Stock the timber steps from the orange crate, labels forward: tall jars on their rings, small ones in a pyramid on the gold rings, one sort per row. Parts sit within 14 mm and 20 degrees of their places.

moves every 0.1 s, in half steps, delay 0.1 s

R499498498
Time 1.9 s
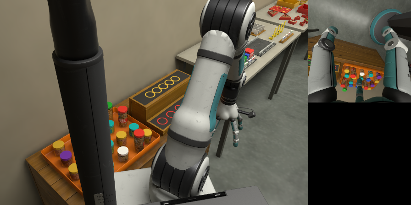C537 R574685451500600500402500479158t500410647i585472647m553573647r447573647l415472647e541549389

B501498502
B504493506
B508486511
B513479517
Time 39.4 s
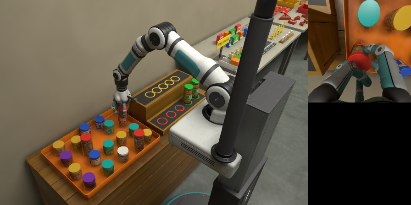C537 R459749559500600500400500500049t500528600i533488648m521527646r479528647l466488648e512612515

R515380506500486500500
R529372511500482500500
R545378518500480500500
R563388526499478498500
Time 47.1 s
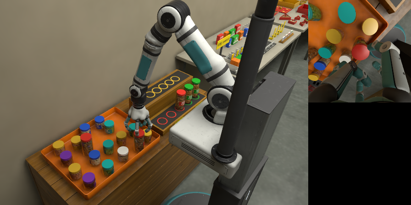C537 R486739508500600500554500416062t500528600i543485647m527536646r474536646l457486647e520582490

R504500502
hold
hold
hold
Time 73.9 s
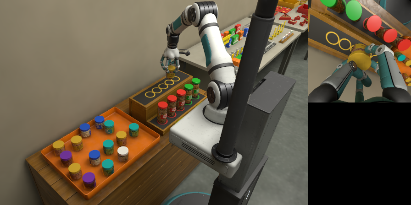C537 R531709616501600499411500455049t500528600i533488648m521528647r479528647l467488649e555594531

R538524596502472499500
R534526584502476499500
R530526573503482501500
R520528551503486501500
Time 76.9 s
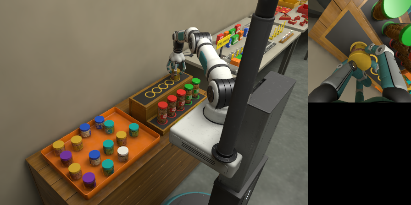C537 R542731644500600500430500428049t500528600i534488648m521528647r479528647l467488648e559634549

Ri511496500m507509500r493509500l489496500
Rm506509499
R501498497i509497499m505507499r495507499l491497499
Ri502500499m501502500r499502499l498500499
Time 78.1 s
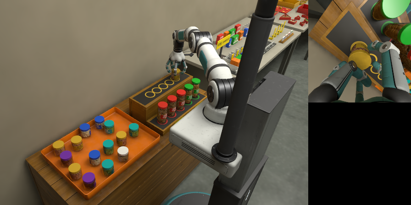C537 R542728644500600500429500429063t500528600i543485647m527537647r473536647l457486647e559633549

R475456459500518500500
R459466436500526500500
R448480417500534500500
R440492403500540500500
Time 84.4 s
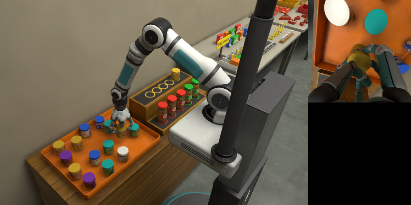C537 R461750520499600500462499592048t500528600i534488648m521527646r480527647l467488648e508599497

R546418573499462498500
R557432589500458500500
R565446599500456500500
R567456602499456498500
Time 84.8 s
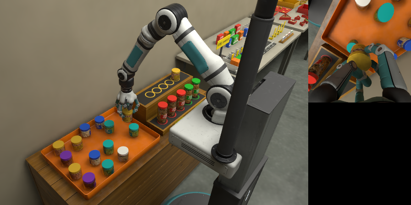C537 R471732535499600500437499578048t500528600i534488648m521527646r480527647l467488648e521587500

R567462607501454497500
R567466607502452499500
R569472606502452499500
R570476608502452499500
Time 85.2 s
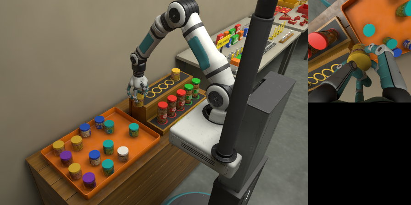C537 R485723558500600499414500551048t500528600i534488648m521527646r480527647l467488648e532584509

R570480608500452500500
R568482608500454500500
R568484608502454499500
R570486608502454499500
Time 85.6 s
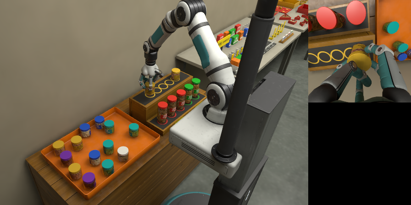C537 R500719583500600499401500517048t500528600i534488648m521527646r480527647l467488648e540587519

R570490608502454499500
R570492608502456499500
R569496606502458499500
R566500605503460501500
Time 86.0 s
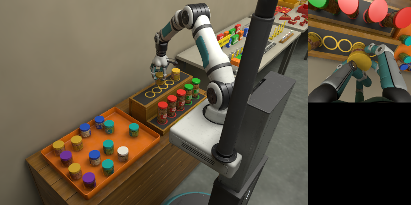C537 R516717607500600499402500482048t500528600i534488648m521527646r480527647l467488648e547596530

R558504591503466501500
R548508572502474499500
R530520545502480499500
R514530520502486499500
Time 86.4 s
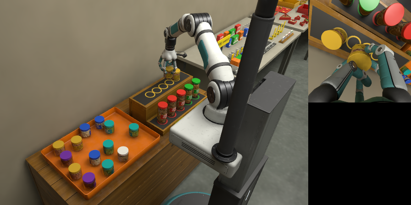C537 R529718628500600499409500457048t500528600i534488648m521527646r480527647l467488648e553609540

R505536504502488499500
R499534498503490501500
R500520496
R501504497500498500500
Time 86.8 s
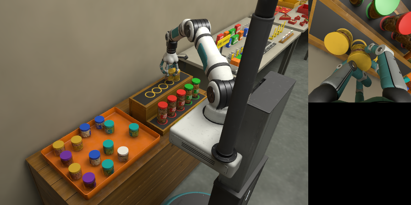C537 R530726631500600500414500449048t500528600i534488648m521527646r480527647l467488648e553616543

hold
hold
hold
hold
R500496496
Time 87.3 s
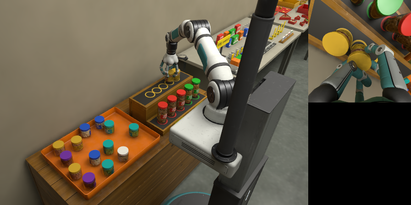C537 R531727631500600500415500448048t500528600i534488648m521527646r480527647l467488648e553617544

R499496494
hold
hold
hold
R502510499500504500500
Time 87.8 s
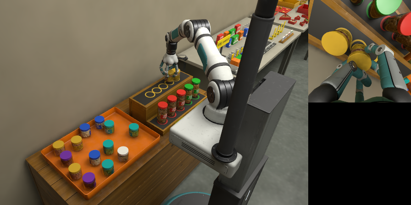C537 R530727630500600500415500448048t500528600i534488648m521527646r480527647l467488648e553616543

R503522501500508500500
R503522501
R500510500
R501504497
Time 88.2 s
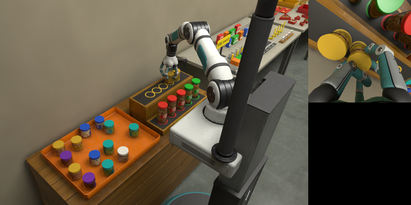C537 R531731631500600500413500451048t500528600i534488648m521527646r480527647l467488648e553620544

hold
R501500497501500502500
hold
hold
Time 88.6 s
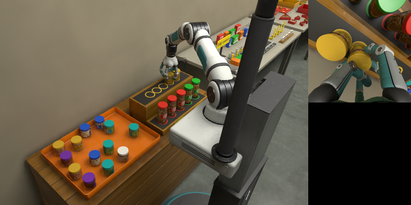C537 R530732631500600500413500451048t500528600i534488648m521527646r480527647l467488648e553620544

Ri510497500m507510500r493510500l490497500
Ri511496499m506509499r494509499l489496499
Rm506508499
R501498497i509497500m505506500r495506500l491497500
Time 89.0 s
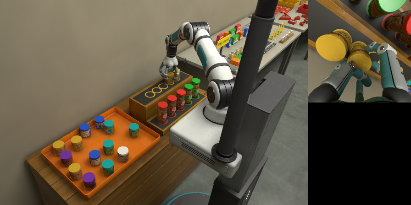C537 R531732631500600500413500451059t500528600i540485648m525534646r475534646l460486648e553620544

Ri502500500m501502501r498502501l498500500
Ri499502500r500501501l501501500
Rr501499500
Ri498502499m499499500l502501499
hold
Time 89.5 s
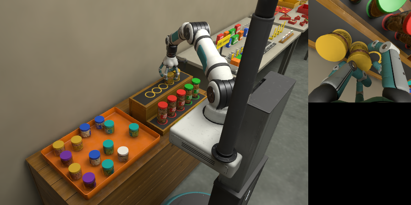C537 R531732631500600500413500451064t500528600i544486647m527537647r473537647l457485647e553620544

hold
R501476497500502500500
R499454494500506500500
R488450479500512500500
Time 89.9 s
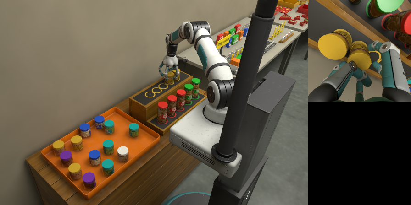C537 R531729631500600500412500452063t500528600i543486647m527536647r473537646l458486647e553619544

R472460458500518500500
R453472433500528500500
R437484409500538500500
R431492399499544498500
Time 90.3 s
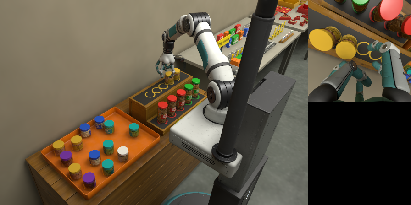C537 R523722620500600500405500469063t500528600i543486647m527536647r473536646l458486647e551607538

R430498397499544498500
R430504397500546500500
R430506397498548501500
R430508397498550501500
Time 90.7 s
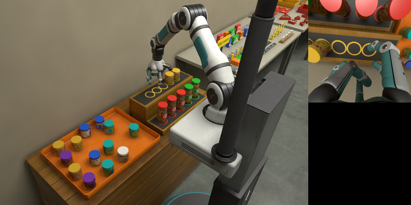C537 R507722597501600501400501503063t500528600i543486647m527536647r473536646l458486647e543595528

R431512399498552501500
R431514399498552501500
R431512399500552500500
R433514398500554500500
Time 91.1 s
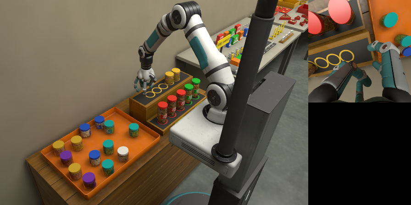C537 R491725575501600500409501541063t500528600i543486647m527536647r473536646l458486647e535590518

R433516398499556503500
R432516400499556503500
R432516400498554501500
R432518400498554501500
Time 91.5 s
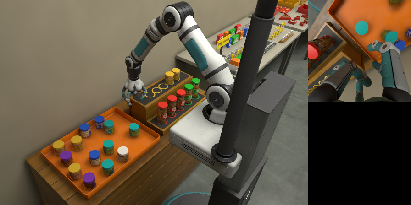C537 R475729552501600500434500575063t500528600i543486647m527536647r473536646l458486647e526589509

R432518400498556501500
R432518400498556501500
R432520400499556503500
R432520400499556503500
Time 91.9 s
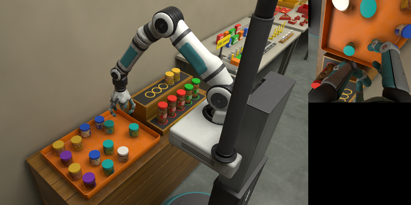C537 R460734530501600500471500596063t500528600i543486647m527536647r473536646l458486647e516591499

R433520402498554501500
R435522401498552501500
R433522402501552502500
R433522402501552502500
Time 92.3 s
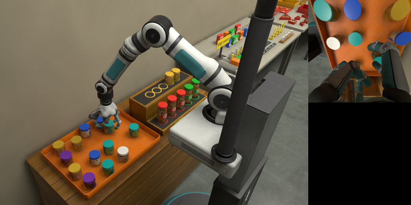C537 R444739508501600500511500599063t500528600i543486647m527536647r473536646l458486647e506596488

R435524401498552501500
R433524402498550501500
R433524402499548503500
R435526401499546503500
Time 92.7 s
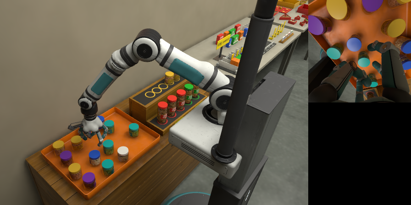C537 R428745485501600500548499588063t500528600i543486647m527536647r473536646l458486647e497605476

R436528403498544501500
R441528412498538501500
R448526424499532503500
R465524446499524503500
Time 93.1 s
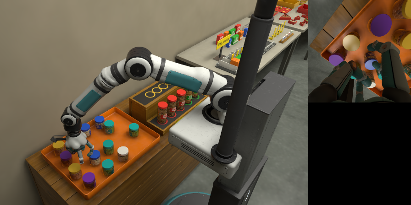C537 R414751465501600500573500568063t500528600i543486647m527536647r473536646l458486647e490618465

R480518468499514503500
R492508486499506503500
R500500496500502500500
hold
